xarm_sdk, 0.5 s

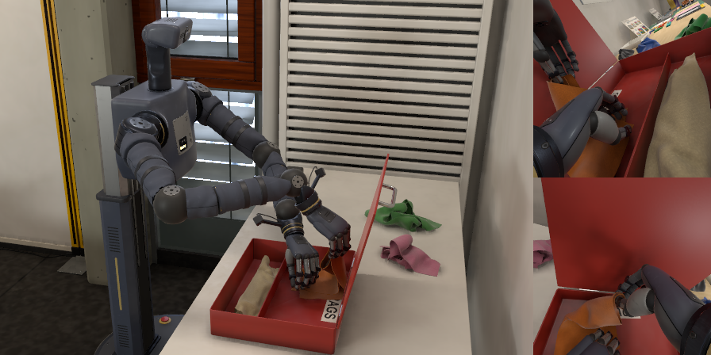R 663 -281 949, 8 23 -97, 94 -34 0, 0, tips 16 43 123, 22 56 126, 4 54 124, -13 49 122, -28 51 109. L 554 -285 825, 6 -38 -92, -62 71 -33, 19, tips 15 -30 124, 21 -64 125, 4 -63 125, -13 -64 122, -28 -66 110. Base. Camera 855 -1744 1747, -24 90 -38, 97 26 0
right.set_servo_cartesian([662.7, -281.4, 948.8, 179.9, -13.9, 69.9])
right.set_gripper_position(0)
right.move_thumb(15.7, 43.1, 122.8)
right.move_index(21.5, 56.1, 125.8)
right.move_middle(3.6, 53.6, 124.3)
right.move_ring(-12.7, 49.0, 121.6)
right.move_little(-27.7, 50.9, 109.4)
left.set_servo_cartesian([554.3, -284.6, 825.1, -160.2, -11.1, -142.7])
left.set_gripper_position(164)
left.move_thumb(15.2, -29.9, 124.3)
left.move_index(20.9, -63.6, 125.3)
left.move_middle(4.1, -63.2, 125.4)
left.move_ring(-12.9, -63.9, 121.9)
left.move_little(-27.6, -65.8, 109.5)
base.move(0.0, 0.0, 0.0)

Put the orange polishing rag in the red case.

right.set_servo_cartesian([675.0, -251.7, 948.3, 180.0, -14.0, 72.6])
right.move_thumb(17.2, 57.7, 116.6)
right.move_index(20.2, 43.7, 121.2)
right.move_middle(4.1, 49.7, 122.4)
left.set_servo_cartesian([566.4, -260.0, 824.8, -160.2, -11.0, -140.2])
left.set_gripper_position(171)
left.move_thumb(14.5, -29.8, 124.3)
left.move_middle(4.2, -63.3, 124.9)
left.move_ring(-12.9, -63.9, 121.8)
left.move_little(-28.0, -65.6, 109.5)
base.move(0.0, 0.0, -3.6)
